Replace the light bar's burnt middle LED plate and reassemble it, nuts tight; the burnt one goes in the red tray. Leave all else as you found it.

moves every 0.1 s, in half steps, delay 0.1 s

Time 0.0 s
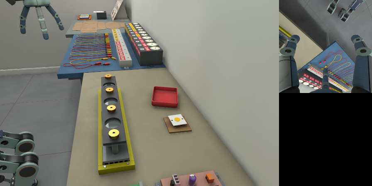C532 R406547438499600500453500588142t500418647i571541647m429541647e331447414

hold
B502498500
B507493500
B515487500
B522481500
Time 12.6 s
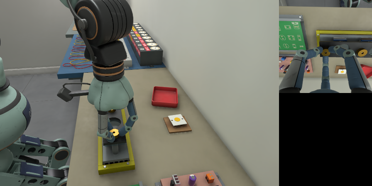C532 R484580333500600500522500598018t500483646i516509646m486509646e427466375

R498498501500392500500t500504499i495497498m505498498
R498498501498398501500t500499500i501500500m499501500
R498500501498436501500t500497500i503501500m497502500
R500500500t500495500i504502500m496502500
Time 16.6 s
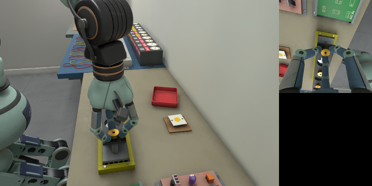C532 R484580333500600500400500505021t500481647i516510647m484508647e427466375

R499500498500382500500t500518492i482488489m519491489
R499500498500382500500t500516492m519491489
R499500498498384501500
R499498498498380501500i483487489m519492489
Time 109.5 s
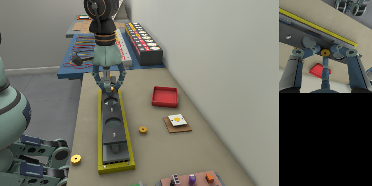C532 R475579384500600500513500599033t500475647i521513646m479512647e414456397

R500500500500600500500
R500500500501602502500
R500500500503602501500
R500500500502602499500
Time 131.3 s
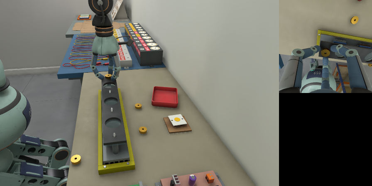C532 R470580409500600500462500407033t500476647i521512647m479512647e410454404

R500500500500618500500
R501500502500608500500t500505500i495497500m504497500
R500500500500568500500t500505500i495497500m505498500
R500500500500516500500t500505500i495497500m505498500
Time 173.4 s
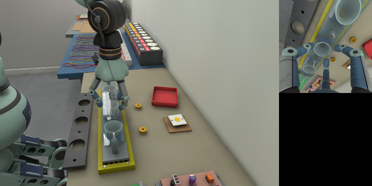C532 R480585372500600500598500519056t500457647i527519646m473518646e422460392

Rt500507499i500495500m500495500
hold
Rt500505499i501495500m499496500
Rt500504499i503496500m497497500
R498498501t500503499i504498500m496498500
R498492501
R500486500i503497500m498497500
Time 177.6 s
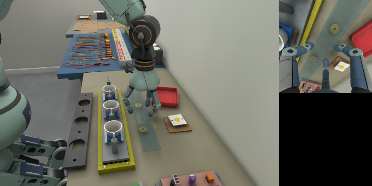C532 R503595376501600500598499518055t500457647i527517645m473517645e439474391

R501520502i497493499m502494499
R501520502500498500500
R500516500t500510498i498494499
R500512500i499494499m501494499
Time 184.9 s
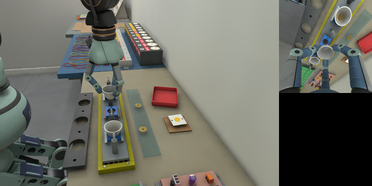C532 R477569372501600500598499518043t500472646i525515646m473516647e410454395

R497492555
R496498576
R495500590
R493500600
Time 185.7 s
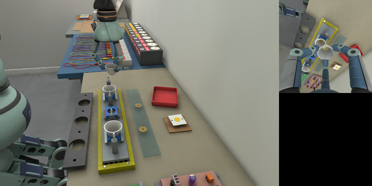C532 R474567408500600499598500518043t500472646i525515646m473516647e404452404

R493520596503500501500
R495538590m512494496
R498558571
R499572550
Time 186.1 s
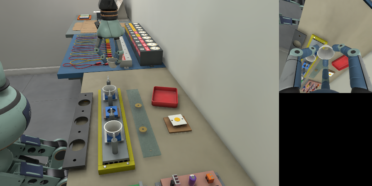C532 R473573428500600499598500519043t500472646i525514647m473516647e410455409

R498574528
R499568512
R499556503
R499548498
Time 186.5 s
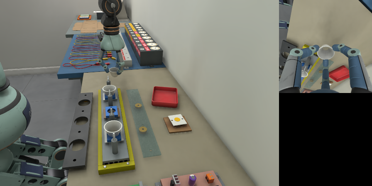C532 R473588433500600499598501518043t500472646i526514647m474516647e419461414

R499538498
R500530500
R500520500
R500510500
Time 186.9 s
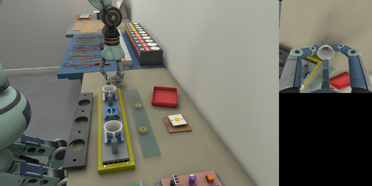C532 R472596433500600500598500518043t500472646i526514647m474516647e423464415

R500506500
R500502500
hold
hold
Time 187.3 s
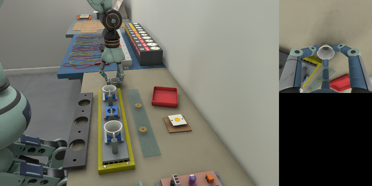C532 R472597433500600500598500518043t500472647i526514647m474516647e423464415

Rt500504499i494497498m506497498
Rt500501500i499500500m501500500
Rt500498500i502501500m498501500
Rt500496500i503502500m496502500
Rt500491500i507504500m493504500
Rt500492500m494503500
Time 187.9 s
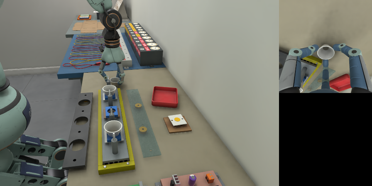C532 R472597433500600500598500518052t500467647i529517647m470518647e423464415

Ri504502500m498501500
Ri501501500
Rm501499500
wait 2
R500490500
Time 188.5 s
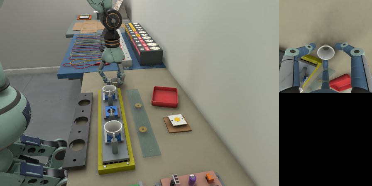C532 R472597433500600500598500518060t500462647i533519647m467519647e423464415

R500478500
R500458500
R500438496
R501422479
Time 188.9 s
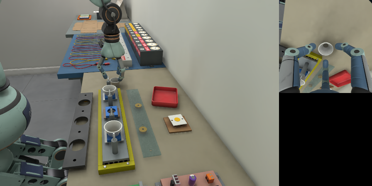C532 R473588433500600500598500518060t500462647i533519647m467519647e418460413

R501416462
R501432436
R505452414t500496500i504502500m496502500
R506474398
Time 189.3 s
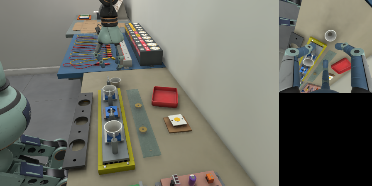C532 R473573419500600500598500518061t500461647i533519647m467519647e408454406

R506492393
R506500393
R504502394
R504502394
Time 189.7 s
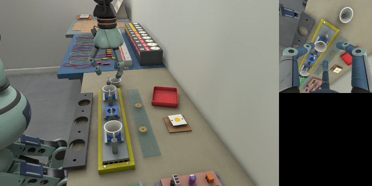C532 R474572396500600501598500518068t500458647i536521647m464521647e408453401

R506504394
R506512407
R505518421
R502516447
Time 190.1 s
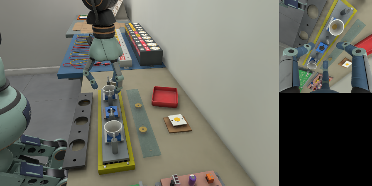C532 R475574376500600501598500518068t500458647i536521647m464521647e412455395

R501512468
R501506484
hold
hold
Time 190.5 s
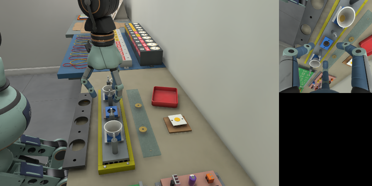C532 R476575371500600501598500518068t500458647i536521647m464521647e414455393

hold
hold
R499512498498500501500
R499526498
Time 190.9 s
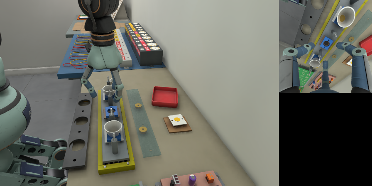C532 R475576371500600500598500518068t500458647i536521647m464521647e414456393

R501540497
R500548500
R500546500
R500540500
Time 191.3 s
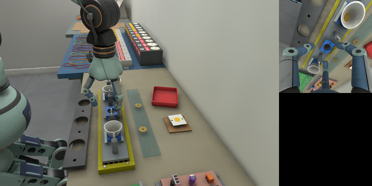C532 R475586371499600500598501518068t500458647i536521647m464521647e420459392

R500530500
R500524500
R500516500
R500510500
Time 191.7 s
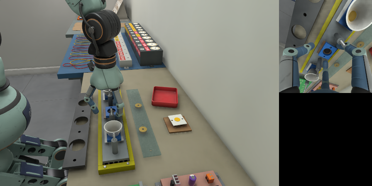C532 R475591371499600500598501518068t500458647i536521647m464521647e424461391

hold
hold
Rt500505500i495497500m504497500
hold
Rt500505500m505497500
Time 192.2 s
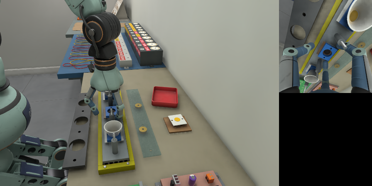C532 R475592371500600500598501518066t500459647i536521647m464521647e424462391

Rt500506500i495497500m505498500
Rt500506500i495497500m505498500
Rt500506500i499500500m501500500
Rt500506500
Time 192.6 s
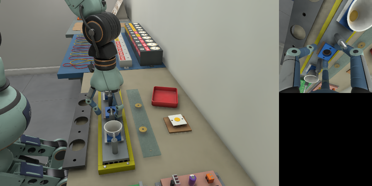C532 R475592371500600500598501518053t500468647i531517647m469518647e424462391

Rt500506500
Rt500506500
Rt500506500
Rt500505500
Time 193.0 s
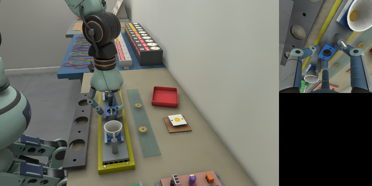C532 R475592371500600500598501518050t500474647i532518647m468518647e424462391

Rt500505500
Rt500505500
Rt500506500
Rt500502499i496498499m504498499
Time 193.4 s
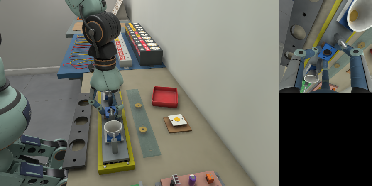C532 R475592371500600500598501518046t500480647i532518647m468518647e424462391

Rt500504498i492495498m508495498
hold
Rt500505498
hold
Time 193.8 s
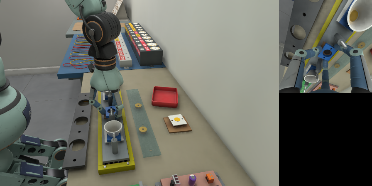C532 R475592371500600500598501518043t500481647i531517647m469517647e424462391

hold
R500492500
R500482500
R500464500
R498450501
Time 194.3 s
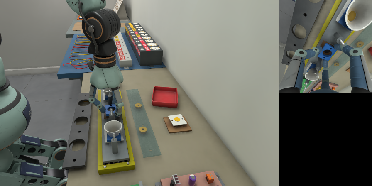C532 R475588371500600500598500518043t500481647i531517647m469517647e421460392

R498438501
R501434502
R505448509
R507466519
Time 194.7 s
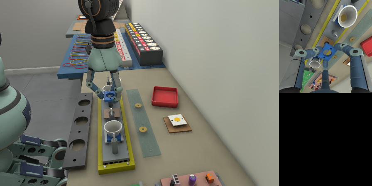C532 R476575372500600500598500518043t500481647i531517647m469517647e413455394

R513482538
R519492555
R525498570
R528500580i492497498m508497498
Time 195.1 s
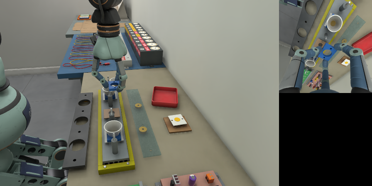C532 R480572383499600499598501518043t500481647i531517647m469517647e413455397

R529500586
R530500590
R532500589502500499500
R531502592
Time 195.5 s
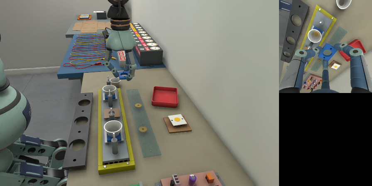C532 R486572402499600499598501518043t500481647i530518647m470517647e417457402

R530510590
R530520590
R530534586
R529548582
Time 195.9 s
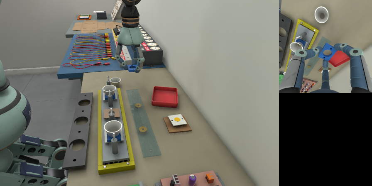C532 R492575420499600499598501518043t500481647i530518647m470517647e421461407

R525560575
R521564563
R519562551
R514556536
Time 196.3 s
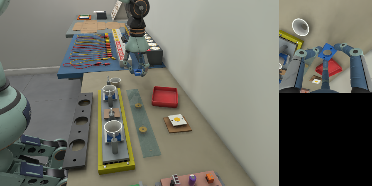C532 R497588435499600499598501518043t500481647i530518647m470517647e431470415

R506550521
R503544510
R501534502
R499524498
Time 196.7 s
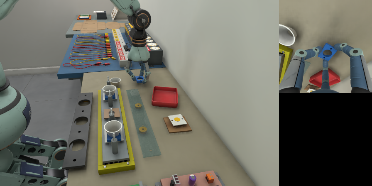C532 R499599439499600499598501518043t500481647i530518647m470517647e438478419

R499518498
R500510500
R500504500
hold
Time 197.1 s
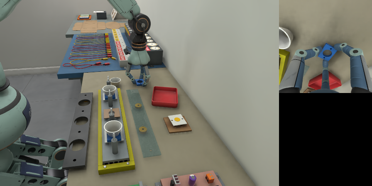C532 R499602439500600500598500518043t500481647i530517647m470518647e439479419

hold
Rt500502499i496499499m504499499
Rt500499500i499500500m501500500
Rt500498500i502501500m498501500
Rt500496500i504502500m496502500
Rt500483500i509505500m491505500
Rt500475500i513508500m488507500
Rt500475499i513508500m488507500
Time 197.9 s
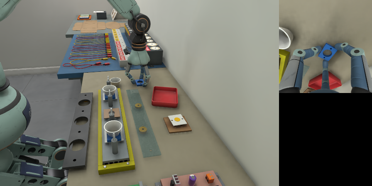C532 R499602439500600499598500518057t500472647i535520646m464520647e439479419

Rt500483498i511506499m491506499
Rt500497499m494504499
Rt500506501i504502500
Rt500508501m501499500
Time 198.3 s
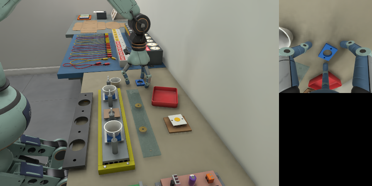C532 R499602439500600499598500518087t500453645i546527646m454527646e439479419

Ri500500501m506497501
Ri497498501m505497501
R500496500i489494501m510494501
R500488500m504497500
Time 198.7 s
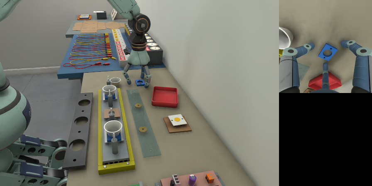C532 R499602439500600500598500518079t500459646i546526646m457525647e439479419

R500472500i491495500m504497500
R500454500m504498500
R500436496t500503500m504498499
R496424488t500505500i495497499m507496499
